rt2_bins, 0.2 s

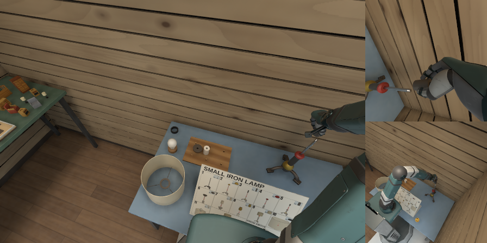R 599 -208 1112, 10 -46 -88, 98 21 0, 21, tips 15 28 124, 24 63 125, 6 64 125. Base. Camera 12 197 1693, 60 20 -78, 32 -95 0

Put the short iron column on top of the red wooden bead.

0 123 119 125 128 128 123 239 128 128 128 128 128 128 128 128 128 128 128 128
